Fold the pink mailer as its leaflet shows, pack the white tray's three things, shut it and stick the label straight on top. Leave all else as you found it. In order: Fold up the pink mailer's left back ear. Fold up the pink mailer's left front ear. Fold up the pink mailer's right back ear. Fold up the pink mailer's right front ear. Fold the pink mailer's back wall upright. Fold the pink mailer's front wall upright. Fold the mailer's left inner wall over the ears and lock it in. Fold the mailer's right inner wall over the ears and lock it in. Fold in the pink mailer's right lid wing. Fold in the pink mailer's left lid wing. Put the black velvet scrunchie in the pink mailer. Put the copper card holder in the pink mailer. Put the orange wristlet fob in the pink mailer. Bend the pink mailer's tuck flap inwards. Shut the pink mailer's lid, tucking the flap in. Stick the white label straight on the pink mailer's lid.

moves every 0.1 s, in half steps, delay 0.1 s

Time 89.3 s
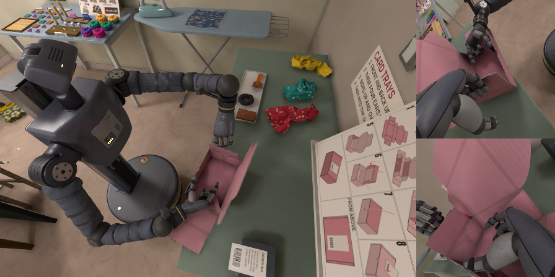C556 R488685322527505596596502473048t527504625i517590626m506544570r490541563l478539557e378714280 L506663364510597523527476593047t515484624i521422625m504422625r488421621l473420609e474649431

Rt488500500i499500500m500500497r500500497l501501498 L492506477500502500500
Rt488497500i499504500m500500497r500501498l500500498 L492508477
Rt488495500i499505499m500500499l500500499 L492512477497502501500m500498500
Ri499505499m500500501r500501500 L493514475m500497500
Rt488496500m500500502r500500502l500500502 L494512478497502501500
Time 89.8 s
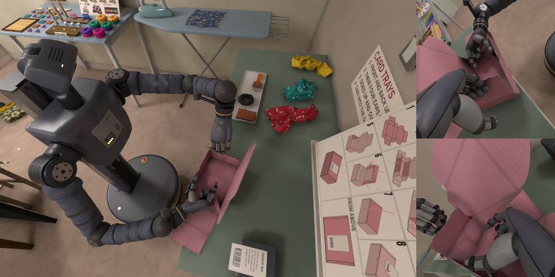C556 R488685322527505596596502473045t528506625i516587626m506544566r490541559l479540553e378714280 L503665359510597522528476593046t515484624i521422625m504424626r488421621l473420609e474650428

Ri499503500m500500503r500500503 L497506486m499496500
Rt488497500m500500503l500499503 Lm499496500
Ri499502500m500500503r500499502
Lm500497500
Rt488501500i499499500 L503508497497502501500
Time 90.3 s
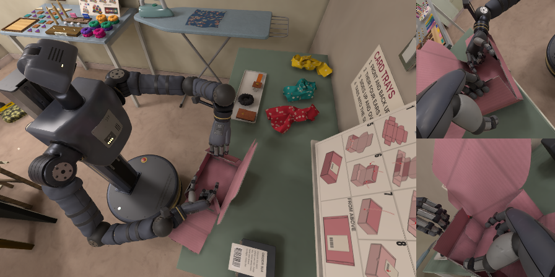C556 R488685322527505596596502473050t527503625i517591626m506544570r491541562l478539556e378714280 L502666356510597520529478593048t515484624i521422625m503422625r488421621l473420609e474651426

Rt488504500i499495500m500500499r499500499l500501499 L502526494485504505500
Rt489505500i499494500m500500497r499501498l501501498 L501544492475506509500
Rt488502500i498498500r500500497l501501498 L505552498471508512500m501500500
Rt488498500i498502500m500500497r500501498l500501498 L507554503474508511500m501499500r500501500
Rt488497500i499504500m500500499l500500499 L509554504484510508500t500494500i500502500m500501500
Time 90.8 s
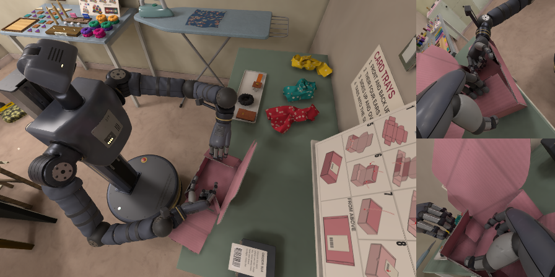C556 R488685322527505596596502473044t527507625i516587626m506544568r490541561l479540555e378714280 L501673354506600504534495594048t515484624i521423625m504419625r488421621l473420609e472660431

Rt488497500 L511550505494510504500t501488498i500506499m500503499r500502500l500502500
Rt488497499i499503499m500500502r500500502l501499501 L513544505505510498500t502479496i500512499m500506499
Rm500500503l501499502 L513548505518510492500t501483496i500512499m500506499r500502500
Rr500499503 L512556503528506490500t499509502i500501501m500502501r500501500
Rt487497500m500500502l500500502 L505554498529502488500t498520504
